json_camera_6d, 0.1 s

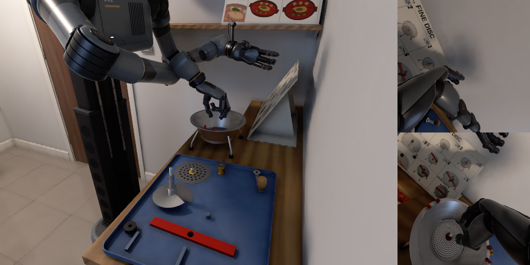R 66 -69 881, 6 88 47, 97 5 -22, 25, tips 17 26 123, 25 68 124, 6 67 125, -13 40 67. L 206 -278 791, 8 29 -95, -91 -36 -19, 96, tips 17 13 122, 29 -106 123, 6 -107 125, -18 -107 121. Base. Camera 467, -1 -89 -45
{"right": {"position": [0.066, -0.069, 0.881], "rotation": [0.221, -0.475, 0.852, 0.973, 0.052, -0.223], "gripper": 0.025, "thumb": [0.017, 0.026, 0.123], "index": [0.025, 0.068, 0.124], "middle": [0.006, 0.067, 0.125], "ring": [-0.013, 0.040, 0.067]}, "left": {"position": [0.206, -0.278, 0.791], "rotation": [0.402, -0.885, -0.234, -0.912, -0.364, -0.190], "gripper": 0.096, "thumb": [0.017, 0.013, 0.122], "index": [0.029, -0.106, 0.123], "middle": [0.006, -0.107, 0.125], "ring": [-0.018, -0.107, 0.121]}, "base": [0.000, 0.000, 0.000]}

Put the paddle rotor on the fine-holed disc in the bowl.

{"right": {"position": [0.069, -0.075, 0.867], "rotation": [0.245, -0.494, 0.834, 0.966, 0.057, -0.251], "gripper": 0.038, "thumb": [0.017, 0.018, 0.123], "index": [0.026, 0.075, 0.124], "middle": [0.006, 0.075, 0.125], "ring": [-0.013, 0.040, 0.066]}, "left": {"position": [0.206, -0.278, 0.791], "rotation": [0.402, -0.885, -0.234, -0.912, -0.364, -0.190], "gripper": 0.096, "thumb": [0.017, 0.013, 0.122], "index": [0.029, -0.106, 0.123], "middle": [0.006, -0.107, 0.125], "ring": [-0.018, -0.107, 0.121]}, "base": [0.000, 0.000, 0.000]}
